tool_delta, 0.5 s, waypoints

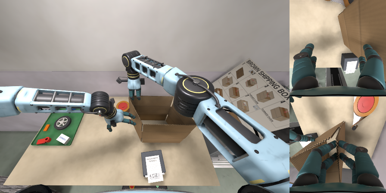R -49 473 391, 4 98 -19, 5 19 98, 0, tips 19 -5 131, 19 8 130, -19 10 130, -19 -3 131. L -122 532 260, 19 98 11, 96 -21 18, 112, tips 18 69 130, 19 -66 131, -19 -66 131, -19 66 131. Base. Head 0 50. Camera 754, 0 76 65, 100 0 0

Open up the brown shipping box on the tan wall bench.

R500498510501499496500t500528480i500463471m500461469r500540463 L499452496511489504500t500498501m500500501r500500499 B500500500
